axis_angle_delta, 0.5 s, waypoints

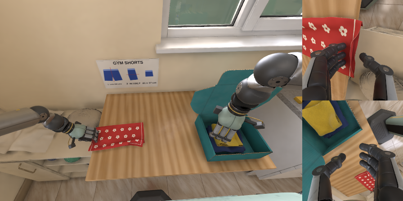R 367 -303 240, 1 0 -100, -87 49 -1, 31, tips 0 -25 145, 23 24 147, 0 24 146, -23 24 147. L 477 325 7, 2 -45 -89, -6 89 -45, 31, tips 0 25 145, 23 -23 147, 0 -23 146, -23 -23 146. Base. Camera 133 -4 716, 66 -4 -75, -6 -100 0

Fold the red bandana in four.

right position: 0.0 0.0 0.0; rotation: 0.91 -0.41 -0.06 0.1; gripper: 3.2; thumb: 0.0 0.0 0.0; index: 0.0 0.0 0.0; middle: 0.0 0.0 0.0; ring: 0.0 0.0 0.0
left position: 0.1 -0.7 0.5; rotation: 1.00 0.08 0.01 8.0; gripper: 1.5; thumb: 0.0 -0.9 0.0; index: 0.0 0.9 0.0; middle: 0.0 0.8 0.0; ring: 0.0 0.9 0.0
base: 0.0 0.0 0.0
